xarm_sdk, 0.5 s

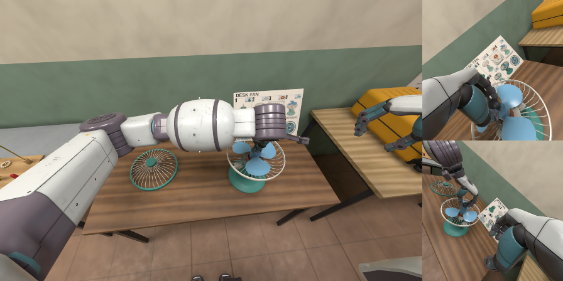R 425 -512 421, 0 1 -100, 87 49 0, 54, tips 21 21 153, 34 95 155, 9 95 154. L 532 -223 278, 1 0 -100, -94 33 -1, 22, tips 21 -36 153, 34 -80 155, 9 -77 154. Camera 169 -5 760, 64 -5 -77, -7 -100 0
right.set_servo_cartesian([425.0, -511.5, 421.0, 179.7, -0.5, 119.4])
right.set_gripper_position(385)
right.move_thumb(21.0, 20.9, 153.1)
right.move_index(34.1, 95.0, 154.8)
right.move_middle(9.0, 95.4, 154.3)
left.set_servo_cartesian([532.5, -223.1, 278.4, -179.4, 0.0, -109.3])
left.set_gripper_position(159)
left.move_thumb(20.8, -35.8, 153.1)
left.move_index(34.1, -79.9, 154.6)
left.move_middle(9.2, -77.1, 153.9)

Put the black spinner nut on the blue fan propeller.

right.set_servo_cartesian([424.9, -511.6, 421.0, 179.7, -0.5, 119.4])
right.set_gripper_position(387)
right.move_thumb(21.2, 21.2, 153.0)
right.move_index(34.1, 94.5, 154.8)
right.move_middle(9.0, 94.9, 154.2)
left.set_servo_cartesian([532.2, -221.9, 268.1, -179.4, 0.0, -109.3])
left.set_gripper_position(52)
left.move_thumb(22.2, -50.3, 149.6)
left.move_index(32.7, -71.1, 152.5)
left.move_middle(9.2, -72.1, 152.0)
